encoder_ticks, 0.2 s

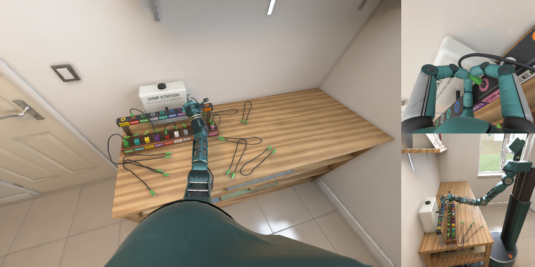R joints 16 33 62 -39 31 -138, 780 -109 198, 98 6 -20, -19 -6 -98, 7, tips 0 -8 133, 11 6 138, -13 7 138. Torso joints 638. Base. Camera 103 -18 708, 62 -15 -77, -24 -97 0
2225,2422,2758,1608,2399,476,7,0,-8,133,11,6,138,-13,7,138,638,0,0,2048

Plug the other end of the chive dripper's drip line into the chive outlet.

2230,2396,2785,1594,2394,492,0,0,-2,128,-9,-6,120,7,-5,121,638,0,0,2048
